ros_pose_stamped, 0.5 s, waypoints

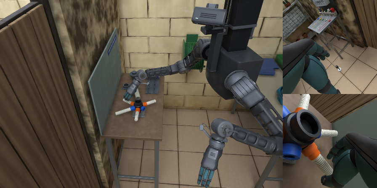R 579 -371 909, 30 -23 -93, 66 75 3, 41, tips 14 19 124, 21 75 125, 3 75 125, -12 71 121. L 346 530 1164, 5 1 -100, -60 -80 -4, 96, tips 15 12 123, 21 -106 124, 4 -106 125, -13 -107 122. Base. Camera 679 1019 2054, -11 -77 -62, -98 18 -4
right_pose: {position: {x: 0.5790, y: -0.3711, z: 0.9090}, orientation: {x: 0.351, y: 0.917, z: -0.055, w: 0.183}}
right_gripper: {position: 0.0413}
right_thumb: {thumb_x: 0.0143, thumb_y: 0.0188, thumb_z: 0.1238}
right_index: {index_x: 0.0214, index_y: 0.0755, index_z: 0.1251}
right_middle: {middle_x: 0.0035, middle_y: 0.0747, middle_z: 0.1249}
right_ring: {ring_x: -0.0118, ring_y: 0.0710, ring_z: 0.1212}
left_pose: {position: {x: 0.3456, y: 0.5296, z: 1.1636}, orientation: {x: -0.948, y: 0.317, z: -0.023, w: 0.011}}
left_gripper: {position: 0.0960}
left_thumb: {thumb_x: 0.0150, thumb_y: 0.0120, thumb_z: 0.1231}
left_index: {index_x: 0.0211, index_y: -0.1056, index_z: 0.1242}
left_middle: {middle_x: 0.0040, middle_y: -0.1062, middle_z: 0.1253}
left_ring: {ring_x: -0.0126, ring_y: -0.1069, ring_z: 0.1215}
base: {forward: 0.0000, left: 0.0000, turn_left: 0.000}

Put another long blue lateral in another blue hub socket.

right_pose: {position: {x: 0.4502, y: -0.5120, z: 0.9220}, orientation: {x: 0.220, y: 0.926, z: -0.041, w: 0.304}}
right_gripper: {position: 0.0335}
right_thumb: {thumb_x: 0.0154, thumb_y: 0.0224, thumb_z: 0.1239}
right_index: {index_x: 0.0209, index_y: 0.0710, index_z: 0.1251}
right_middle: {middle_x: 0.0042, middle_y: 0.0705, middle_z: 0.1249}
right_ring: {ring_x: -0.0128, ring_y: 0.0706, ring_z: 0.1216}
left_pose: {position: {x: 0.3447, y: 0.5288, z: 1.1628}, orientation: {x: -0.948, y: 0.317, z: -0.022, w: 0.011}}
base: {forward: 0.0001, left: 0.0001, turn_left: 0.000}
